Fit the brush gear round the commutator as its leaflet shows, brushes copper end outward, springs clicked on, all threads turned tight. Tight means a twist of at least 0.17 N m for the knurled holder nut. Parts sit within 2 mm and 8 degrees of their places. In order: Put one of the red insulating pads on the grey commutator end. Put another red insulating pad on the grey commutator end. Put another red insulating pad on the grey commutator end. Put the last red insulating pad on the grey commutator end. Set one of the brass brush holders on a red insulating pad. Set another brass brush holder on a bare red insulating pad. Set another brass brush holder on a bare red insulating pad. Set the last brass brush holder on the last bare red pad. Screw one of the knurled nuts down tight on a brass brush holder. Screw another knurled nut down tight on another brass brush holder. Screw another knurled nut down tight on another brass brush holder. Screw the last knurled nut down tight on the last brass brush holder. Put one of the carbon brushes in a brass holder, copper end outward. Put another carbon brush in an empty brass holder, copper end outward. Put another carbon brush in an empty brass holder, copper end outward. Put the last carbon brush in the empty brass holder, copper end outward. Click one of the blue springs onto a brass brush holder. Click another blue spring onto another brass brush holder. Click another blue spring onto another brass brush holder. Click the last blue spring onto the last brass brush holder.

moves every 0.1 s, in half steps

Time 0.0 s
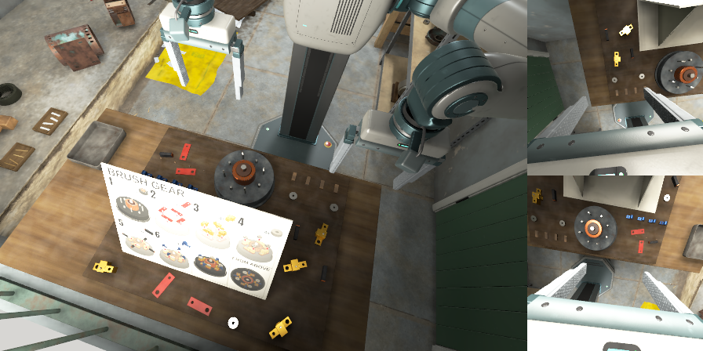C564 R471613362500600500404500528128e403558411 L557620308500600500404500528128e639568323

R501498503500500500460 L501498503
R496506498500512500460
R490520493500532500464
R478544485500564500500
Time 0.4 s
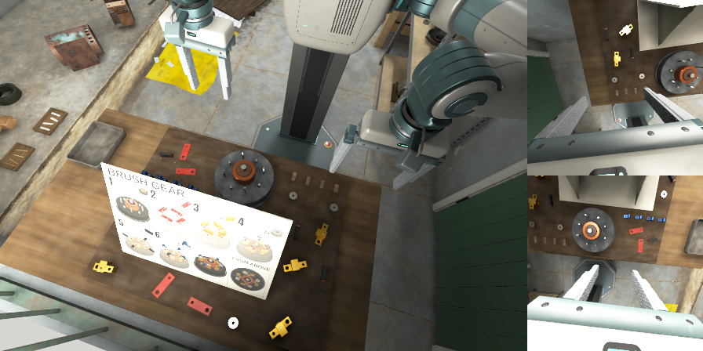C564 R470614361500600500407500537074e403559411 L557620308500600500404500528128e639568323

R467566477500596500500
R456582472500618500500e485534513
R451590467499630502500e486536511
R451592467499634502500e489532508
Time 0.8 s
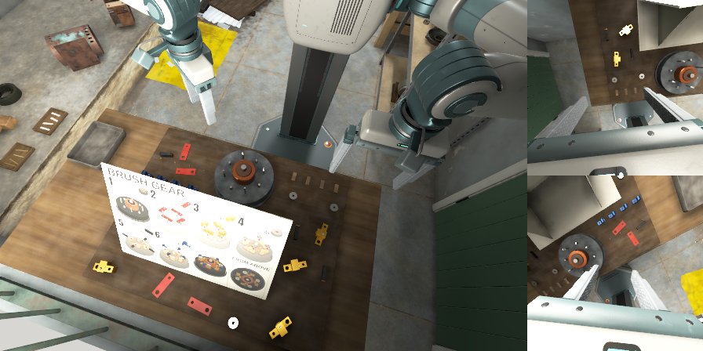C564 R462628356500600501451499587074e401564413 L557620308500600500404500528128e639568323

R451592467499636502500
R451592467497636501500
R450594467497638501500
R450594467497638501500e493542501
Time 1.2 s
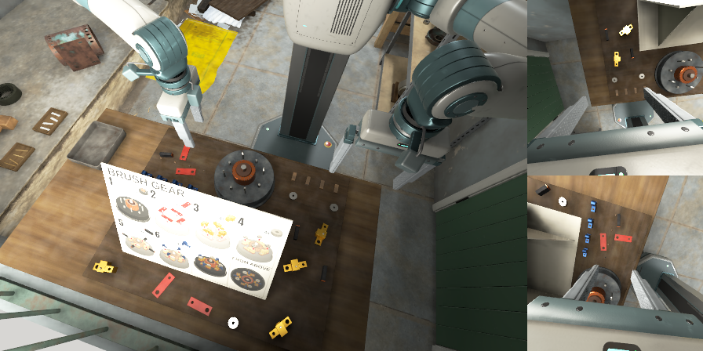C564 R455642350500600500518499598074e399571414 L557620308500600500404500528128e639568323

R450594467497638501500e499538493
R451592467497636501500
R453590468499632502500
R457582470499622502500
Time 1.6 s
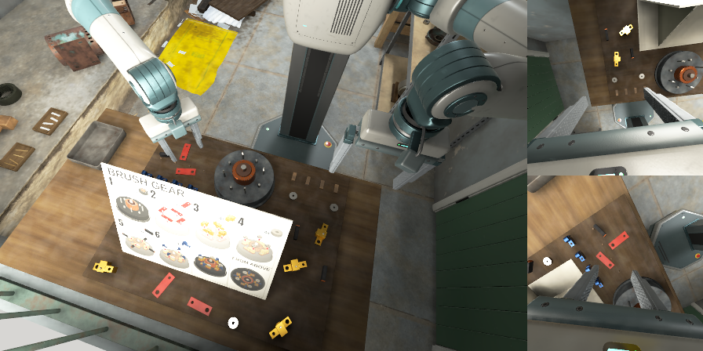C564 R445660344500600501588500548074e398577414 L557620308500600500404500528128e639568323

R462572473497606501500
R470556479497584501500
R480540486497562501500e505516489
R488522492497538501500
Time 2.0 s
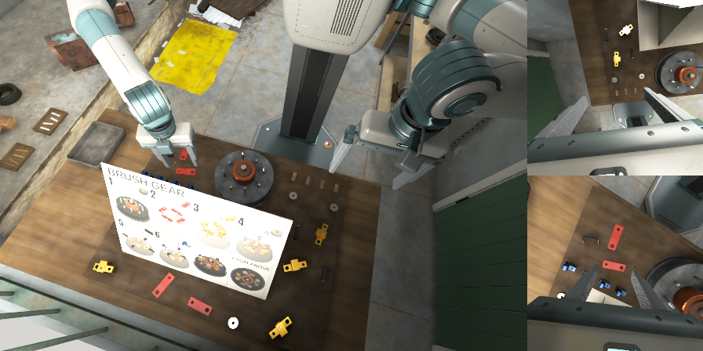C564 R440670340500600500600500502074e399583412 L557620308500600500404500528128e639568323

hold
R500500500500506500500
hold
hold
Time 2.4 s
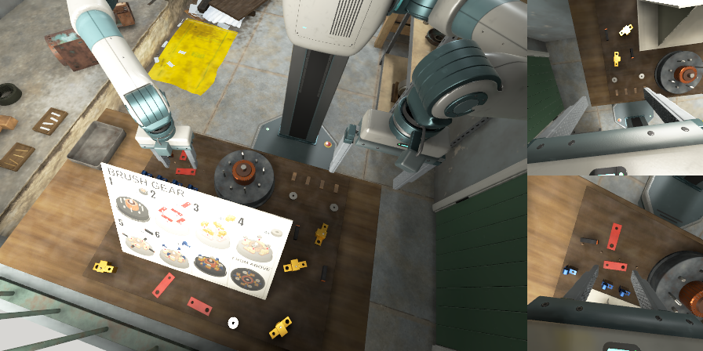C564 R440671340500600500600500497074e399583412 L557620308500600500404500528128e639568323

hold
hold
hold
R503496504
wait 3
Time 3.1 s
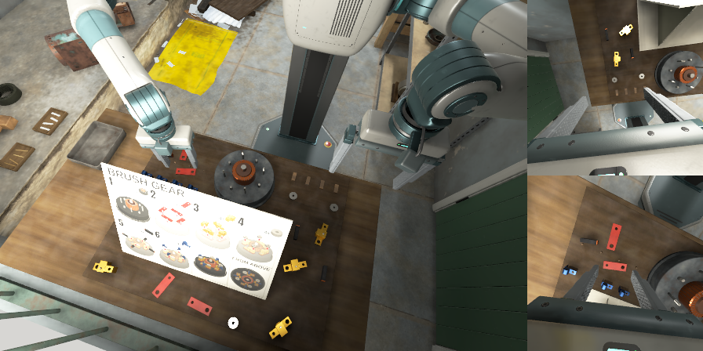C564 R440670340500600500600500497074e399583412 L557620308500600500404500528128e639568323

R502516501
R501536503e503514490
R501554503e507524486
R501560503e507526486
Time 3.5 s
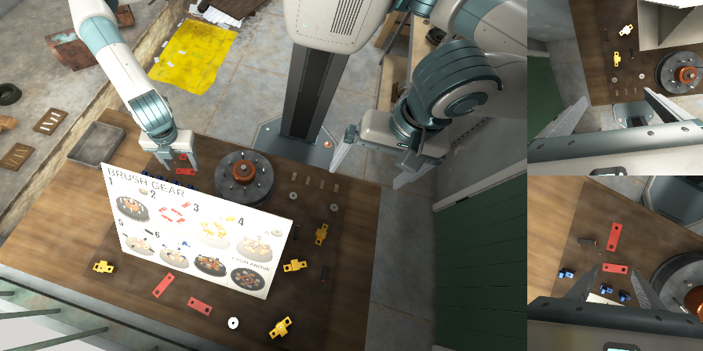C564 R440675340500600500600500497074e399584411 L557620308500600500404500528128e639568323

R501554503e504522491
R502538501e503518493
R502520501
hold
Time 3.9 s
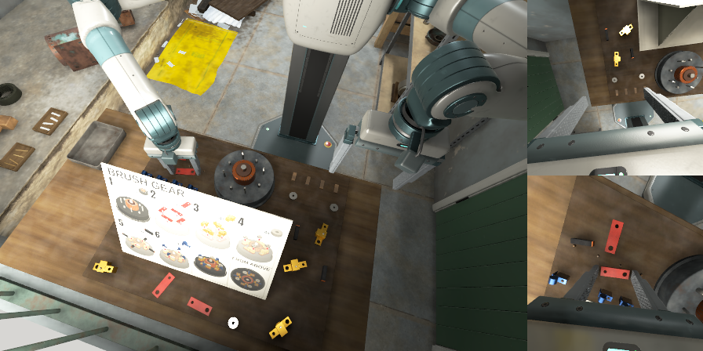C564 R440683340500600500600500497074e400588410 L557620308500600500404500528128e639568323

hold
hold
hold
R501502503500500500460
R501502503500500500460
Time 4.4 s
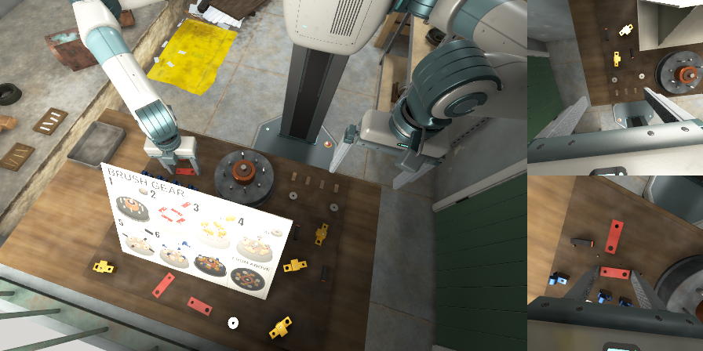C564 R440683340500600500600500497074e400588410 L557620308500600500404500528128e639568323

R503502504500500500460
R503502504500500500490
R503492504500500500490
R503472504500500500490
R504446502
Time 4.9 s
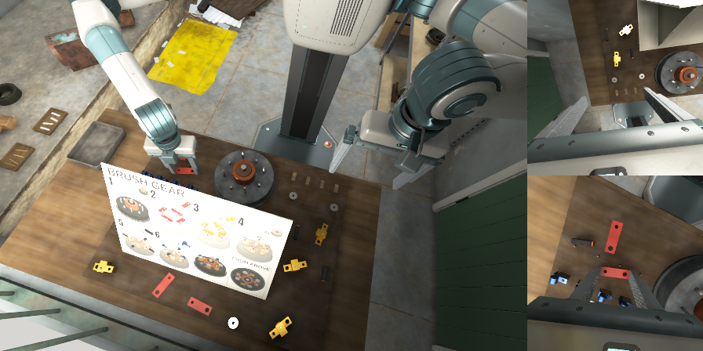C564 R440681340500600500600500497063e400587410 L557620308500600500404500528128e639568323

R504422502500496500500
R522408504500474500500
R551402509500436500500
R581400506502402501500e518450469
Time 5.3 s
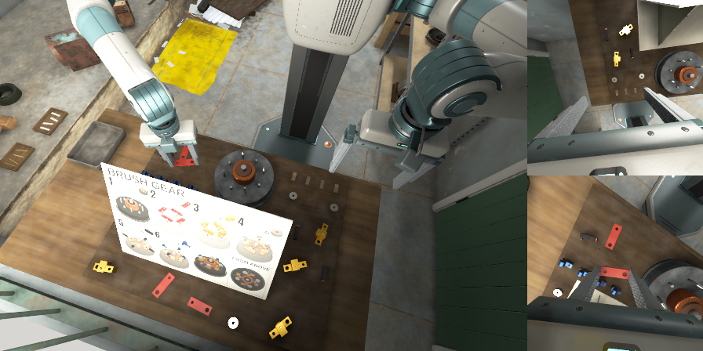C564 R445666341500600499598500518063e399582412 L557620308500600500404500528128e639568323

R604406502502380501500e529450450
R619424489502376501500e545456426
R624452478502380501500
R617480475502394501500
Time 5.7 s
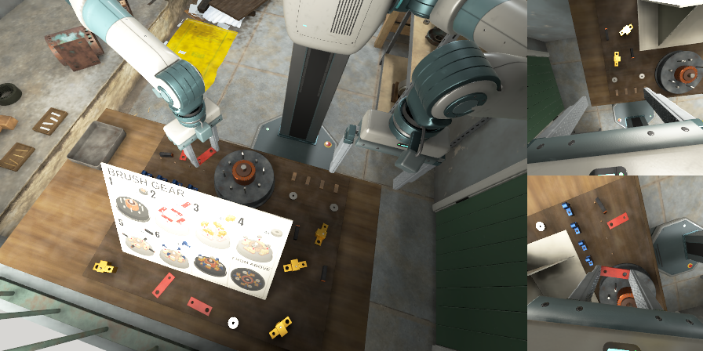C564 R461655339499600500569501572063e405574402 L557620308500600500404500528128e639568323

R600502477500410500500 L502498501
R574514485501434498500
R544524492499460497500
R521522497
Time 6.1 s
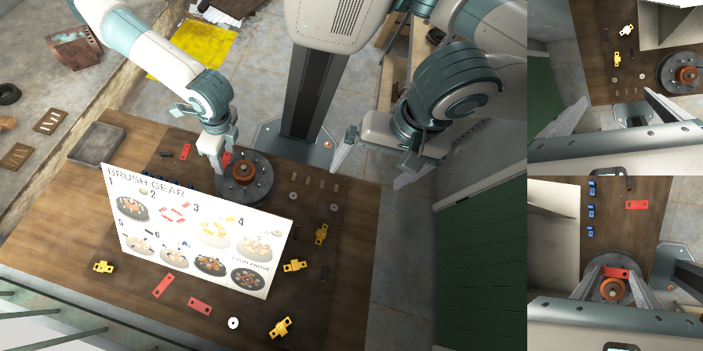C564 R475657336500600500532500595063e412575391 L557620308500600500404500528128e639568323

R506514501498494499500
R501506503500498500500
R501500503
hold
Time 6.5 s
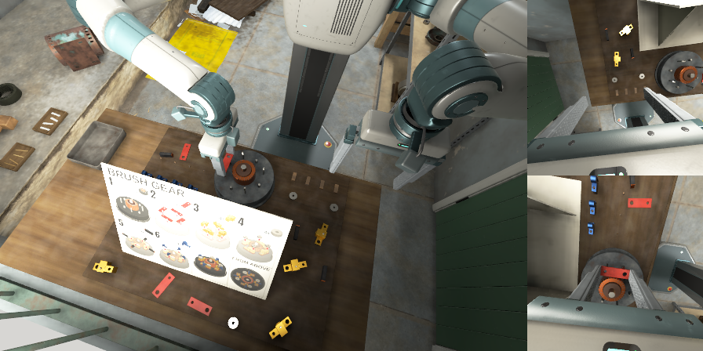C564 R476659336500600500530500596063e413576391 L557620308500600500404500528128e639568323

hold
R499500502
R499502502
R499506502
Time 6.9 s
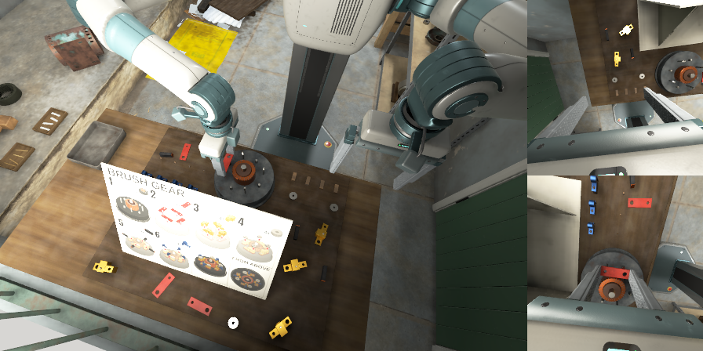C564 R476659336500600500530500596063e413577391 L557620308500600500404500528128e639568323

R501508503
R501512503
R502516501
R502516501
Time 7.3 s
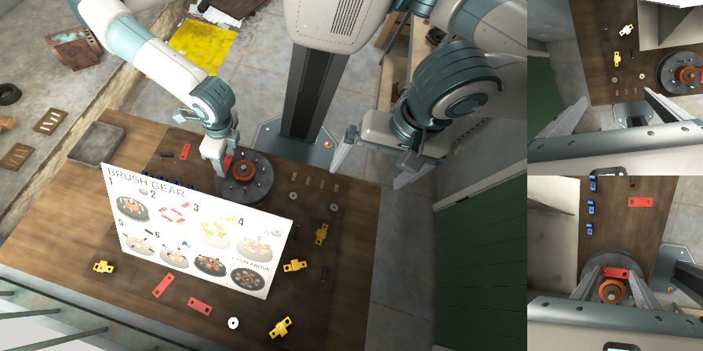C564 R476661336500600500530500595063e413578391 L557620308500600500404500528128e639568323

R502518501
R502514501
R501512503
R501508503
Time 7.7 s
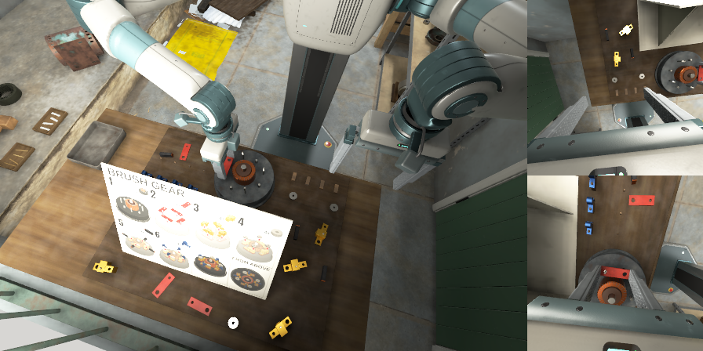C564 R476664336500600500530500595063e413579390 L557620308500600500404500528128e639568323

hold
hold
hold
R501502503
R501500503
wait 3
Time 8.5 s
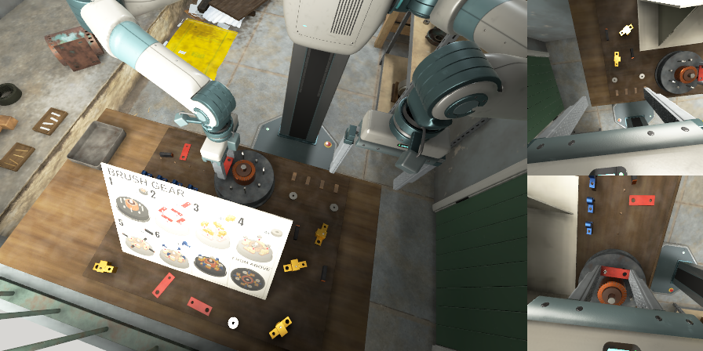C564 R476664336500600500530500596063e413579390 L557620308500600500404500528128e639568323

R504500502
R503500499
Re505498494
R501502503
R503502504
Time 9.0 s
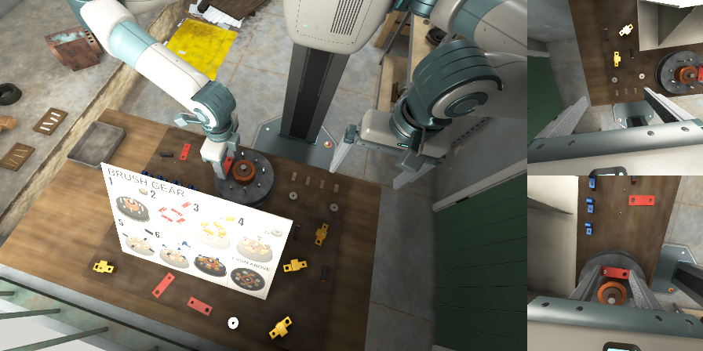C564 R476664336500600500530500595063e413579390 L557620308500600500404500528128e639568323

hold
R501502503
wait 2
R501498503
R501492503
hold
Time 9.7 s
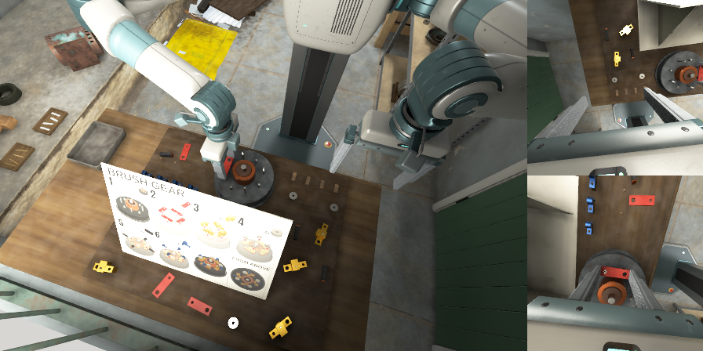C564 R476664336500600500530500596063e413579390 L557620308500600500404500528128e639568323

R502492501
R503496504
R503502504
R502504501
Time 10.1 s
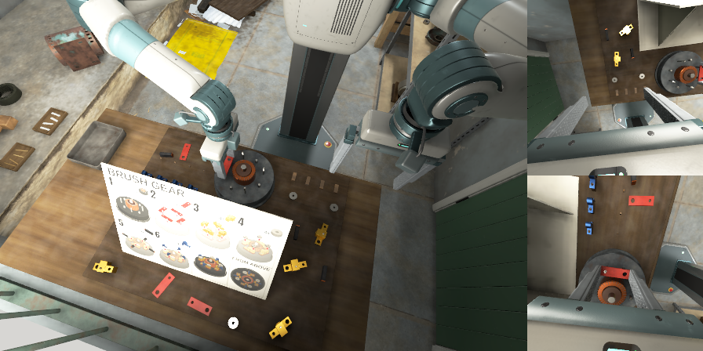C564 R476663336500600500530500595063e413578390 L557620308500600500404500528128e639568323

R502506501
R502504501
hold
hold
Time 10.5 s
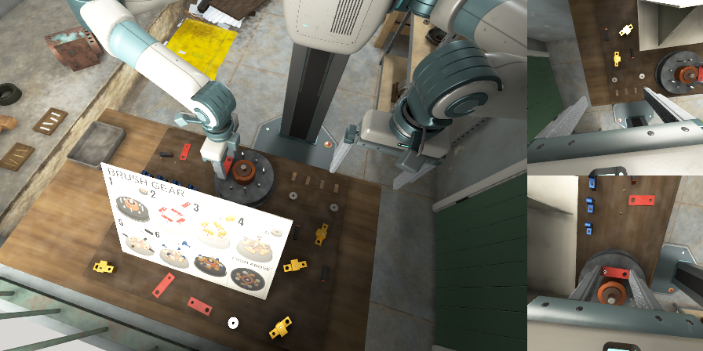C564 R476664336500600500530500595063e413579390 L557620308500600500404500528128e639568323

R501500503
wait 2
R499500502
R502500501
R504500502
R503500499
hold
R501500503
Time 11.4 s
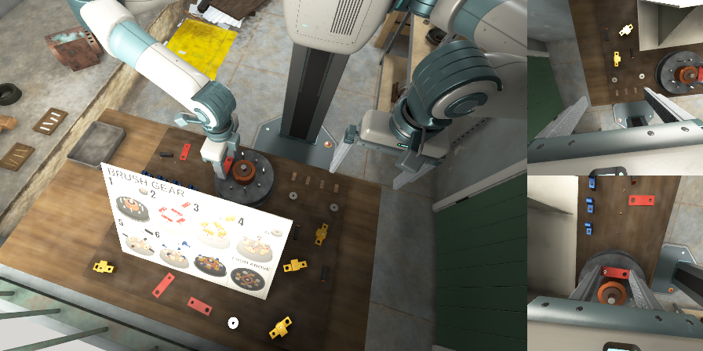C564 R476664336500600500530500595063e413579390 L557620308500600500404500528128e639568323

R502500505
R503502504
hold
R502502501
hold
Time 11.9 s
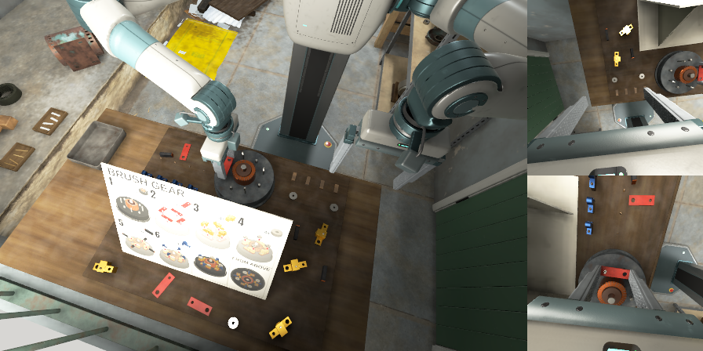C564 R476664336500600500530500595063e413579390 L557620308500600500404500528128e639568323

hold
R502496501
R502492501
hold
hold
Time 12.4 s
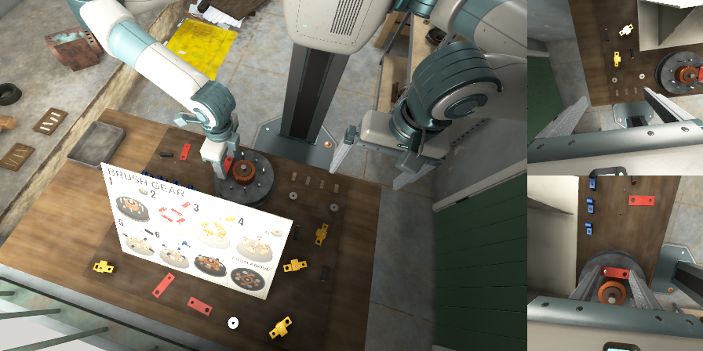C564 R476663336500600500530500595063e413579390 L557620308500600500404500528128e639568323

R503496504
R503500504
R501504503
R502506501
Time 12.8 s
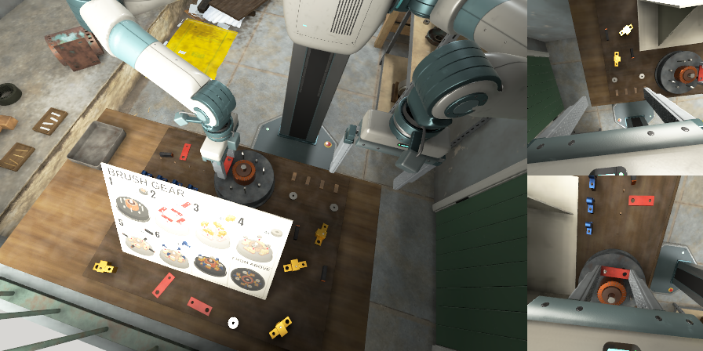C564 R476663336500600500530500595063e413579390 L557620308500600500404500528128e639568323

hold
R502502501
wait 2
R502500501
hold
R499498502
R499500502
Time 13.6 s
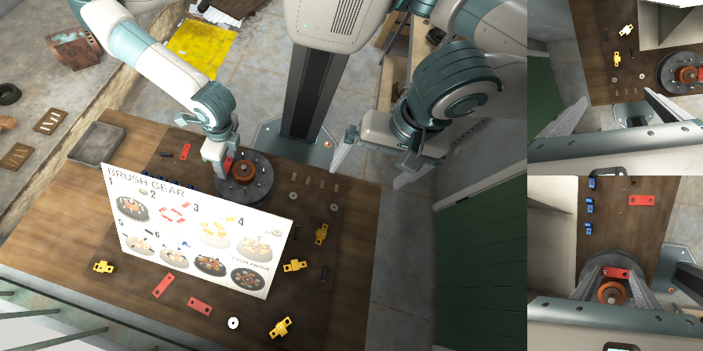C564 R476664336500600500530500595063e413579390 L557620308500600500404500528128e639568323

R502500501
R504500502
hold
R503498499
R502498501
R503498504
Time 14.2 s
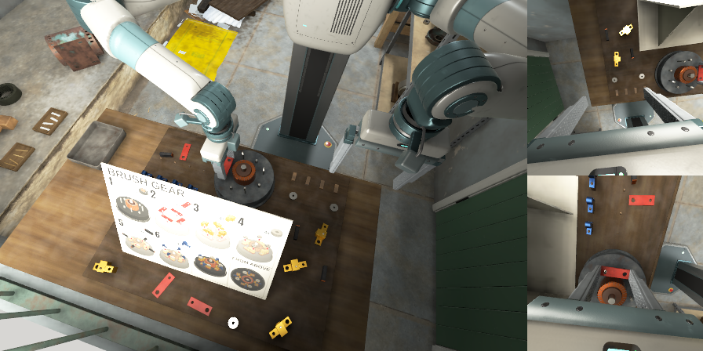C564 R476664336500600500530500595063e413579390 L557620308500600500404500528128e639568323

hold
R503500504
hold
R502498501
R502498501
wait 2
R502508501
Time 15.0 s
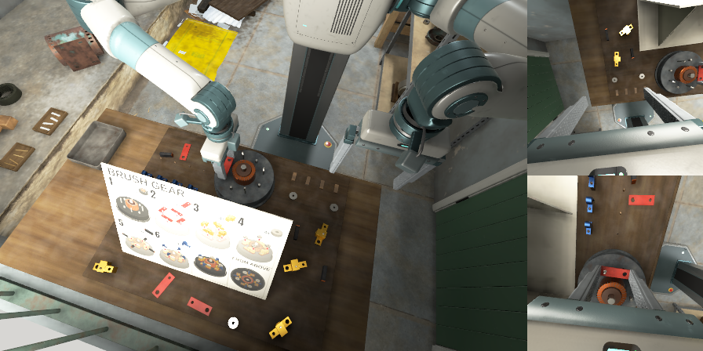C564 R476664336500600500530500595063e413579390 L557620308500600500404500528128e639568323

R502518501
R502526501
R502526501
R502520501
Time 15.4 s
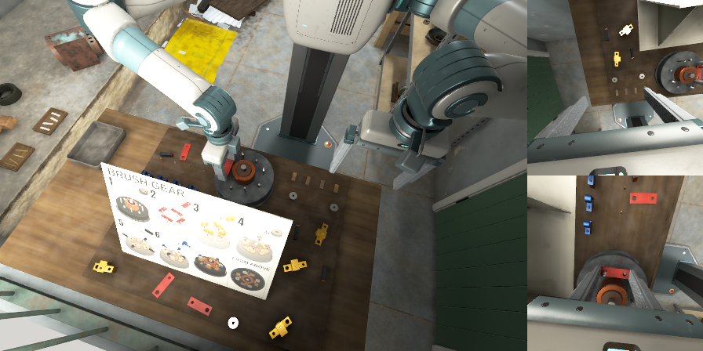C564 R476668336500600500530500596063e413581390 L557620308500600500404500528128e639568323

R504516502
hold
hold
R502500501498500499500
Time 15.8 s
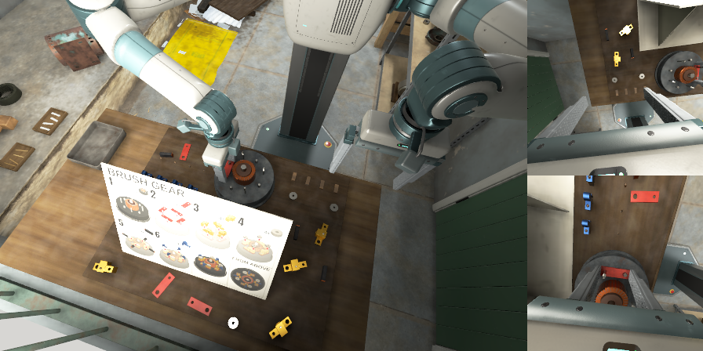C564 R476670336500600500529500596063e413583390 L557620308500600500404500528128e639568323

hold
hold
hold
R502498501500500500510
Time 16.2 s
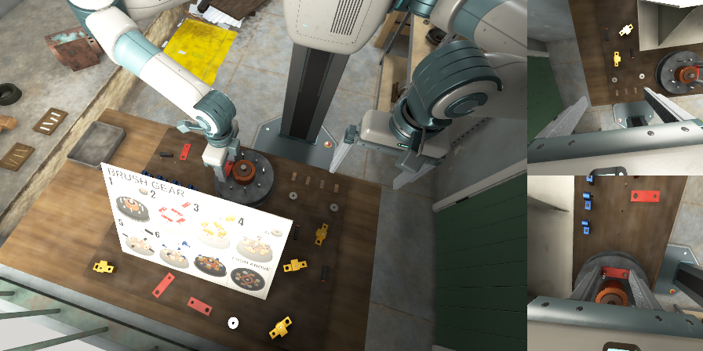C564 R476670336500600500529500596063e413583390 L557620308500600500404500528128e639568323

hold
hold
R501498503
R501488503e500488500
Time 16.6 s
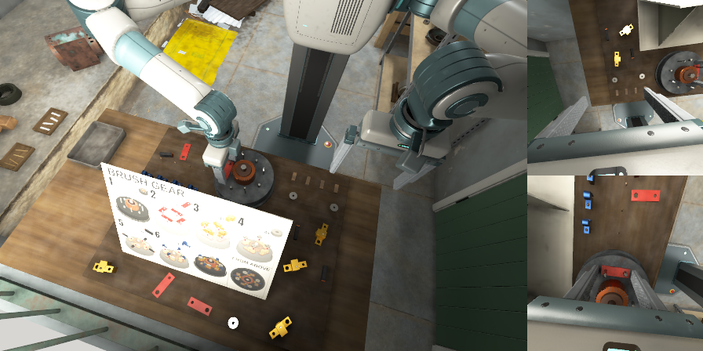C564 R476670335500600500529500596073e413583390 L557620308500600500404500528128e639568323

R501470503
R501448503
R501430503
R488426510
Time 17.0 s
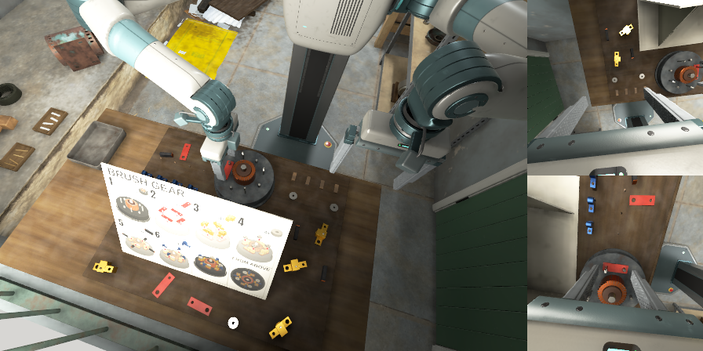C564 R476662336500600500529500596073e413578390 L557620308500600500404500528128e639568323

R466436524500496500500
R435456542500494500500
R404482560500490500500e437496592
R385512571500490500500e432512607
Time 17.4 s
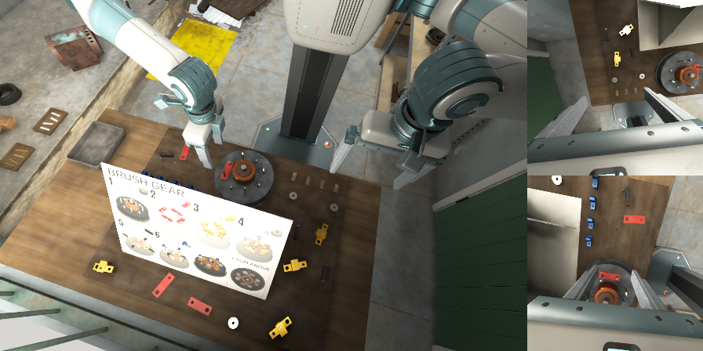C564 R464655342500600499526501597073e406575400 L557620308500600500404500528128e639568323

R382544574500488500500e439528608
R393566568502490501500e451536596
R405576558502490501500
R423572549502492501500
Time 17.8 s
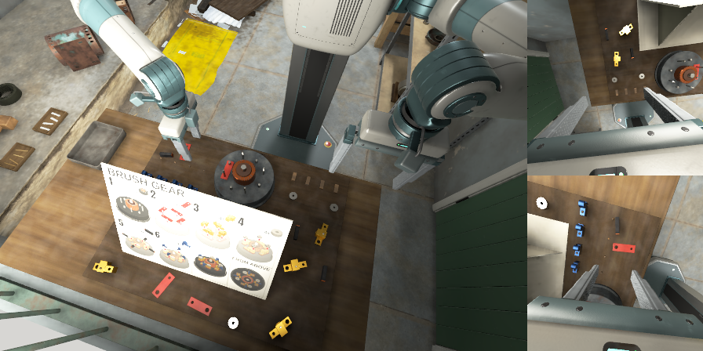C564 R446666353500600500520500598073e396580418 L557620308500600500404500528128e639568323

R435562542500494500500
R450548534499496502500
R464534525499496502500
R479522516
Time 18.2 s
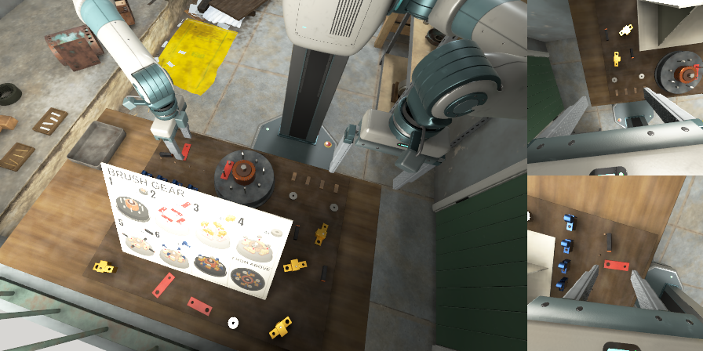C564 R438674358500600499517501599073e393584427 L557620308500600500404500528128e639568323

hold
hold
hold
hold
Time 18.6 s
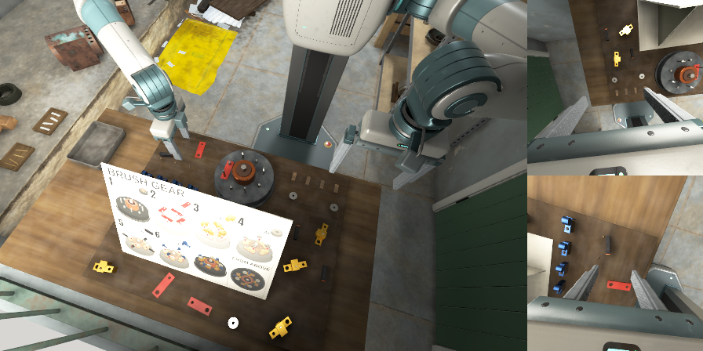C564 R437675359500600500516500599073e393585428 L557620308500600500404500528128e639568323

hold
R518498504
R536498509
R555500511
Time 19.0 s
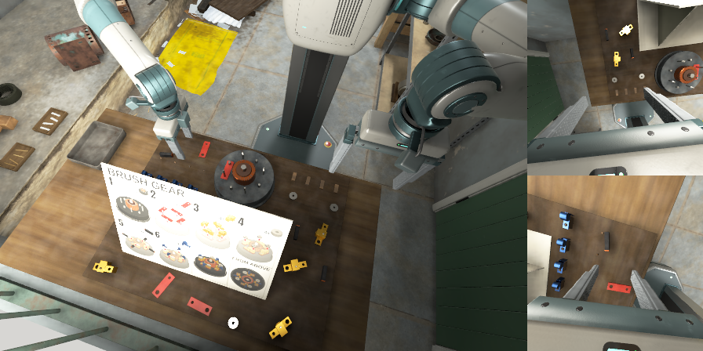C564 R440675359500600500517500599073e393585427 L557620308500600500404500528128e639568323

R563500513
R557500510
R545500508
R528498507
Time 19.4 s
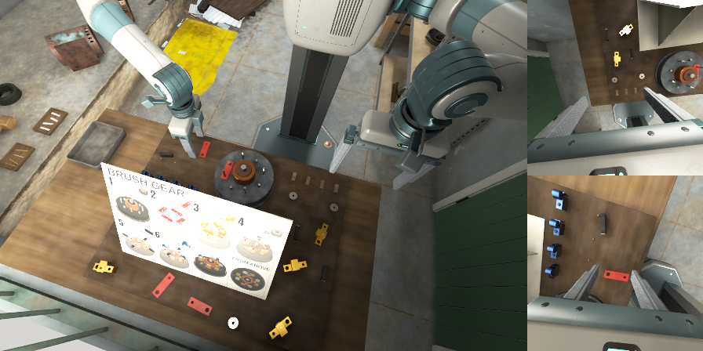C564 R449675361500600500517501599073e394586423 L557620308500600500404500528128e639568323

R513498504
hold
hold
R510498503500504500500
R518498504500506500500
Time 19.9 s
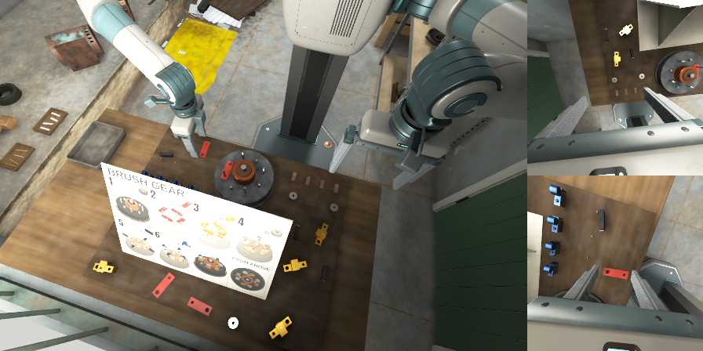C564 R450675361500600500518500598073e395586422 L557620308500600500404500528128e639568323

R522498504500508500500
R521498503500508500500
R514498503
hold
